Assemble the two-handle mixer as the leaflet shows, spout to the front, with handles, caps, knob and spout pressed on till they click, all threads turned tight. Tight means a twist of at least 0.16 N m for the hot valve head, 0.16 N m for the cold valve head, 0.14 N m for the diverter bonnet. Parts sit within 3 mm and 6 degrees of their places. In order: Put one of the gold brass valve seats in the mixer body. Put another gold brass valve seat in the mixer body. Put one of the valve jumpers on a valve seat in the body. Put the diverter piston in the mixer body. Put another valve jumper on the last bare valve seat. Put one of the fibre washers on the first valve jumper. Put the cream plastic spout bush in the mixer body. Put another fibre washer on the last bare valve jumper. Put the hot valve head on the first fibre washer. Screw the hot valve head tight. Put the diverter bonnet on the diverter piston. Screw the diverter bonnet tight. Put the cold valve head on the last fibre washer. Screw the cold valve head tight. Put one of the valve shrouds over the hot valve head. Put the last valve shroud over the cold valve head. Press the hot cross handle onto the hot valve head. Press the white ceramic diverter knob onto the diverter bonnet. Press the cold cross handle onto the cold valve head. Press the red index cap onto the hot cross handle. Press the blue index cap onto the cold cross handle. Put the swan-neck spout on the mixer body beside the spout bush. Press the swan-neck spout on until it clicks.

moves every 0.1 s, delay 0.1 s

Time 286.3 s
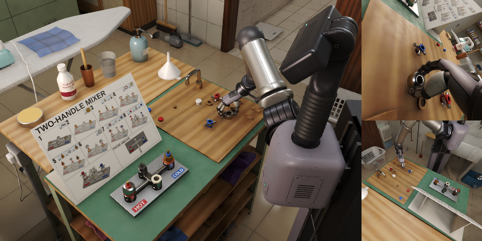C542 R555743534500600500401500488043t512511604i520567605m505567606r492534555e561637503

Ri500495500m500495500
Rt501500500i499500500m500499500
Rt501504500i499499500m500498499
Rt501510499i499497500m500497499r500500498
Rt501513498i500495499m500495498
Rr500500497
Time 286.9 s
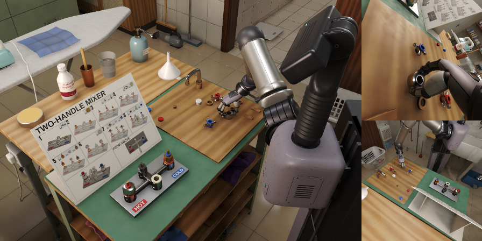C542 R555743534500600500401500488039t513513605i520564605m505564606r492534555e561637503

Rt500512498i500493499m500493498
Rr500500498
Rr500500498
Rr500500498
hold
R500497499r500500498
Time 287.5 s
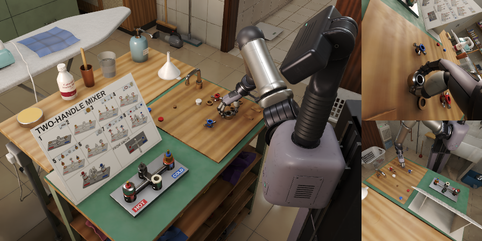C542 R555743534500600500401500488037t512514604i520564605m505564605r492534551e561637503

R499484498e499489494
R497468496
R489454486r500501498
R480447475
R469450463
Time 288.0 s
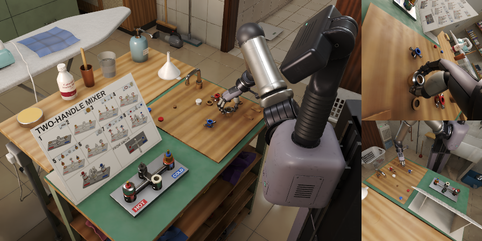C542 R554735533500600500401500488037t512514604i520564605m505564605r492534548e559632499

R462457455500499500500e481460449
R457465449r500501500e483465447
R455472446e485469446
R453477444499499500500e486474446
R452482442
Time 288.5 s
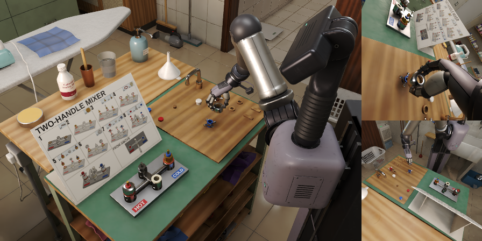C542 R539719516500600501401500487037t512514604i520563605m505564605r492536547e551616479

R452485442
R452489441500499500500
R452491441
R451494441500499500500
R451496441
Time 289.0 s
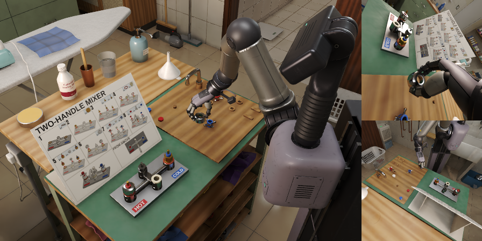C542 R520713494501600501401501486037t512514604i520563605m505564605r492536547e546609457

R451499441500498501500
R452502441
R454505443
R461509451499499500500e493506478
R470512462e493505493
